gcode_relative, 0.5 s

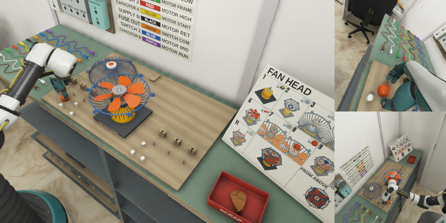R 460 -199 48, 0 0 -100, 43 90 0, 41, tips 15 19 124, 24 75 125, 6 75 125, -10 41 66, -21 39 60. Base. Camera -34 -890 731, 62 29 -72, 44 -90 1

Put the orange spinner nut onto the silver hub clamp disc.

G91 G1 X0.8 Y0.4 Z-17.6 A0.3 B-0.4 C0.1 S41.5
